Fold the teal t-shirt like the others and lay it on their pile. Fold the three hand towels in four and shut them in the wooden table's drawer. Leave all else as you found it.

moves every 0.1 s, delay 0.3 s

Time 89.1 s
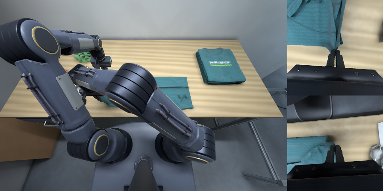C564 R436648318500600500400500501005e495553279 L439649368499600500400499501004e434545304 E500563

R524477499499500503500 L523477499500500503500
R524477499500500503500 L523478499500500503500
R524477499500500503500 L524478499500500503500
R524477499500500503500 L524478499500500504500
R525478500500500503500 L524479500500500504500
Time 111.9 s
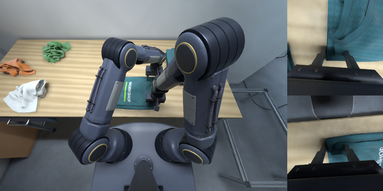C564 R514670317490599500401490501056e529539291 L515671367490599500401490501056e481566318 E500563

R500501499501500500494 L500503499500500500493
hold
R500500499 L500502499
hold
hold
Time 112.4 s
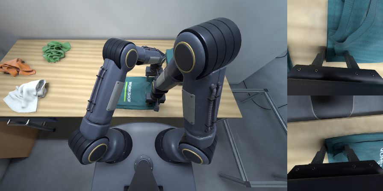C564 R514672317490599500401490501056e529539292 L515673367489599500401489501056e481567319 E500563

R500500499
R499501499500500501493 L500502499500500500493
R498502499 L498502499500500501500
R497502500500500502494 L498502499500500501493
R496502500500500502500 L497502499500500501500
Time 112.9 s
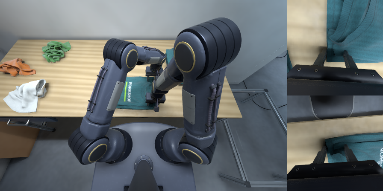C564 R514672317490599501401490501050e529539293 L515673367489599500401489501049e482567319 E500563

R496501499500500502493 L497502499500500502494
R496500499500500503500 L496502499500500502500
R497501499500501503494 L496502499500501502493
R496501499500500502500 L495501499500500502500
R496501499500500502493 L496502499500500502492
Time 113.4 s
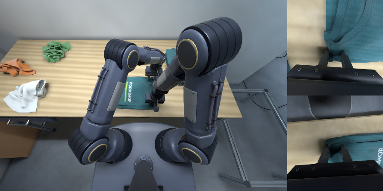C564 R513673317486599500401486501031e531540295 L514673367485599500401485501032e482567319 E500563

R495501499500500502500 L495502499500500502500
R496500499500500502492 L496502499500500502492
R496500499500500503500 L495502499500500502500
R495501499500500503492 L495502500500500502493
R495501499500500502492 L495502500500500503493
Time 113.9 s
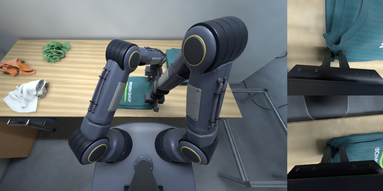C564 R511673317482598501402482501021e535540297 L512673367482598500402482502020e483567318 E500563

R496501500500500502495 L495502499500500503495
R496501500500500502500 L495502499500500503495
R496501500500500502500 L495502499
hold
hold
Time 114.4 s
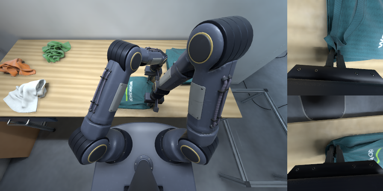C563 R509672317478597501403478501006e539541299 L510672367477597500403477501007e485568318 E500563

R499501499
hold
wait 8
R498498499500500499500 L497499499
R497494499 L495495499501500499500
R495489499500500497500 L494489499501500497500
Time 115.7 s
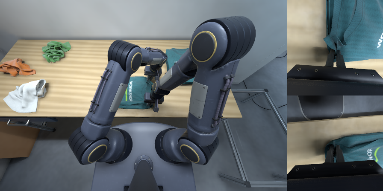C564 R508672317476597501403476501006e540541299 L510672367476597500403476501007e485568318 E500563

R494485499500501496500 L494484500500500497500
R493482499500500496500 L493482499500500497500
R494482499499500496500 L493482499500500496500
R494482499500500497500 L494482499500500496500
R494483499500500497500 L495483500500500497500
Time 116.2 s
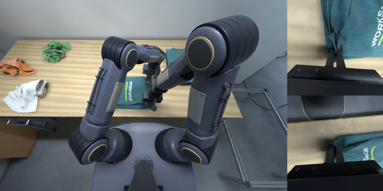C564 R506667317480598501402480502005e535538292 L507667367479598500402479502007e482564317 E500563

R495487499500500497500 L496486499500500498500
R496491500 L497490499500500498500
R498495499500500499500 L498495499
hold
hold
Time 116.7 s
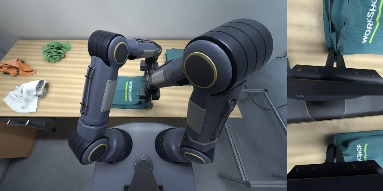C564 R504659317486599500401486501005e531534281 L505659367485599500401485501007e475558315 E500563

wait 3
R498494499 L498494499
R497488499500500499500 L496487499501500499500
R494480499500500498500 L494478499501500498500
R492474500500500498500 L493472499500500498500
R492470499500500498500 L492470500500500498500
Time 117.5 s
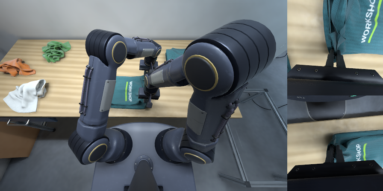C564 R503658317486599500401486502005e530533279 L504658367486599500401486502007e473556314 E500563

R492469499500500498500 L491469500500500498500
R492470499500500498500 L491469499500500498500
R492471500500500497500 L492469499500500498500
R492470499 L492469499500500498500
R492470499501500498500e504498486 L492469499500500498500
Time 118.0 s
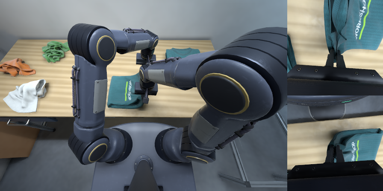C564 R500645317489599500401489502005e533530268 L501646367489599501401489502007e467549309 E500563

R493469499501500498500 L493468499500500498500
R493470499500500498500 L494469499500500498500
R494469499500500498500 L494469499500500498500
R494469499500500498500 L494469499500500498500
R494469499500500498500 L495468499
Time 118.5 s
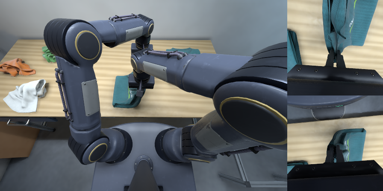C564 R496629317493600500400493501005e537529261 L496629367493600501400493502007e460544304 E500563

R495470499500500498500 L495469499500500498500
R495470499500500498500 L495469499
R495469499500500498500 L494468499500499498500
R496469499500500498500 L495469499
R498471499 L494471499500499499500
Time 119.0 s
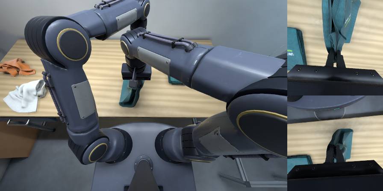C564 R492611317497600500400497502005e540528258 L493611367497600501400497502007e455540300 E500563

R501473500500496499500e499500498 L494473498500497499500
R505476500500492499500 L493476498500493499500
R509478500500490499500 L493478498500489499500
R512480501500488500500 L493480497500488500500
R514482501500487500500 L493482497500487500500
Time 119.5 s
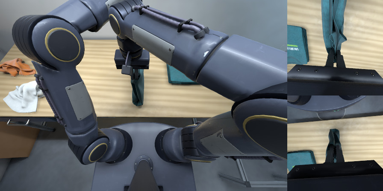C564 R491596317499600500400499501005e540528257 L490596367499600501400499500007e453539298 E500563

R515483501500487499500 L493482497500487500500
R515485501500487499500 L493484496500487500500
R514486502500487500500 L494486495500487500500
R516489502500487500500 L495489495500487500500
R517492503500487500500 L497492494500487500500
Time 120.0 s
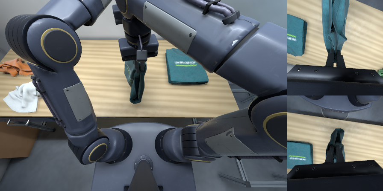C564 R497585318500600500403500477005e546527257 L486585366500600500403500477007e452538296 E500563

R517495504500487500500 L498495494500487500500
R517496505500487500500 L498496493500487500500
R517497505500487500500 L498497493500487500500
R517497505500487500500 L498497493500487500500
R517497505500487499500 L499497492500487500500
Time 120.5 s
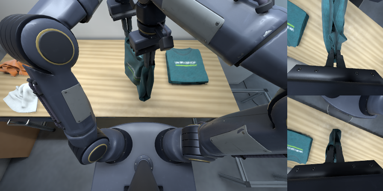C564 R506580320500600500411500455005e553527258 L483580364500600500411500455007e452536294 E500563

R516497505501488499500 L499497492500487500500
R516497505501487500500 L499497492500487500500
R516498506500487500500 L500498491500487500500
R514499507500488500500 L501498491500487500500
R514499508500487500500 L501498490500487500500
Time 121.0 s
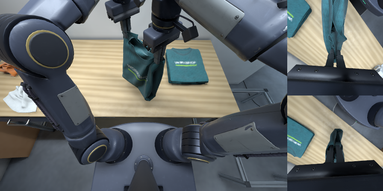C564 R514579323500600500423500436005e558528259 L483579361500600500423500436007e451535290 E500563

R514499508500487500500 L501499489500487500500
R514499508500487500500 L501499489500487500500
R514499508501487500500 L501499489500487500500
R513499508501487500500 L502499490500487500500
R513499509500487500500 L502500489500487500500
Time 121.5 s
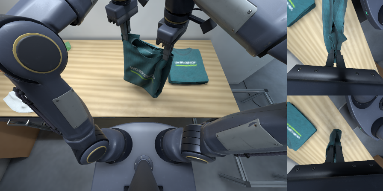C564 R522578328500600500440500420005e561528260 L483578357500600500440500420006e450533286 E500563

R512500509500487500500 L502500489500487500500
R510500509500487499500 L503499488500487500500
R510499509501487499500 L504499488500487500500
R509499509501487500500 L504499488500487500500
R508499510500488500500 L504499488500487500500
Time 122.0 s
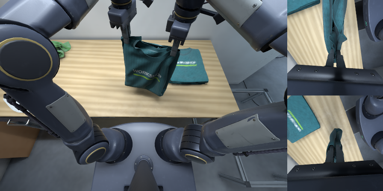C564 R530578333500600500464500407005e562528262 L484578351500600500464500407006e449531281 E500563

R508499510500487500500 L504499488500487500500
R508499509500487500500 L503499489500488500500
R507499507500490500500e494500504 L503499490500490500500
R504500505500494500500 L502499493500493500500
R501499502501496500500 L501499496500496500500
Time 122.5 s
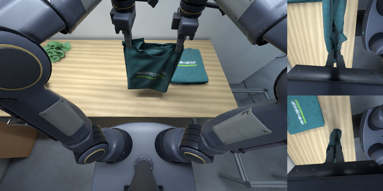C564 R535578339500600500487500401005e560529265 L486578345500600500487500401006e448530277 E500563

hold
hold
hold
hold
hold
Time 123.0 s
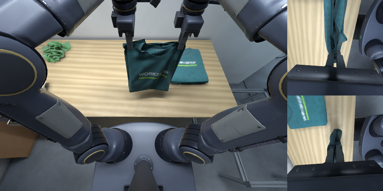C564 R537578342500600500499500400005e559529267 L487578342500600500499500400006e447530275 E500563

hold
hold
hold
hold
hold
hold
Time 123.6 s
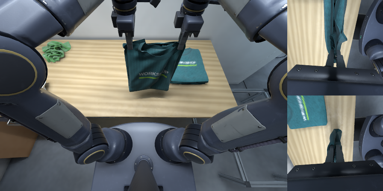C564 R537578342500600500499500400005e559529267 L487578342500600500498500400006e447530275 E500563

hold
B500494500
B500483500
B501470500
B501459500
B502450500
L501499498 B502442500
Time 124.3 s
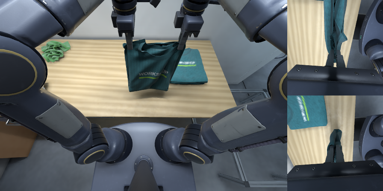C564 R537578342501600500499500400005e560529267 L487578342500600500498500400006e449530275 E500563

B502438499
B501436499
B502435500
B502440500
B501448499
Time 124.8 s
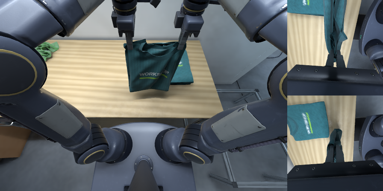C564 R537578342500600500499500400005e559529267 L487578342500600500498500400006e447530275 E500563

B501456499
B501465500
B501478500
R497499499
hold
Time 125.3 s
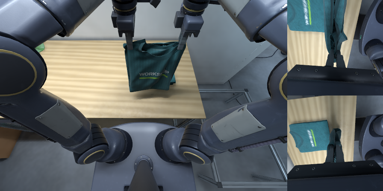C564 R537578342500600500499500400005e561529267 L487578342500600500498500400006e449530275 E500563

hold
hold
hold
hold
hold
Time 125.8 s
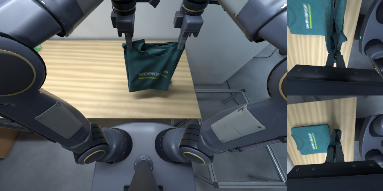C564 R537578342500600500499500400005e559529267 L487578342500600500499500400006e448530275 E500563

hold
hold
hold
hold
hold
